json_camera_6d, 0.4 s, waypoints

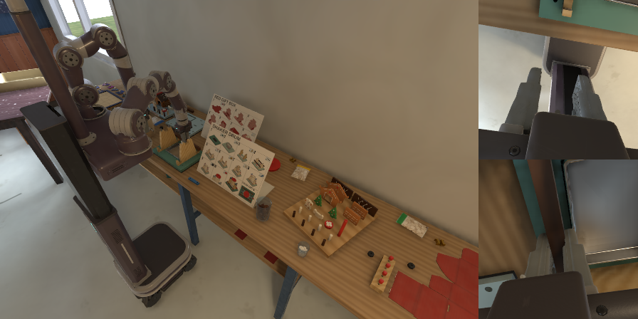R -336 -125 1535, 0 76 65, -65 49 -57, 15. L -538 -174 1388, -1 76 65, 75 44 -50, 36. Base. Camera 993, 0 -76 -65
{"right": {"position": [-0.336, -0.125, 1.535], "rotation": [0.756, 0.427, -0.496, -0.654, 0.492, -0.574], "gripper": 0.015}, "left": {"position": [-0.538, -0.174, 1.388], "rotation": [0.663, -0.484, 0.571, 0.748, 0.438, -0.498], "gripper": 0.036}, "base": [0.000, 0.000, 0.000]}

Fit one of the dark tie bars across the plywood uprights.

{"right": {"position": [-0.338, -0.121, 1.538], "rotation": [0.756, 0.426, -0.496, -0.654, 0.492, -0.575], "gripper": 0.000}, "left": {"position": [-0.538, -0.174, 1.388], "rotation": [0.660, -0.487, 0.572, 0.751, 0.437, -0.494], "gripper": 0.036}, "base": [0.000, 0.000, 0.000]}
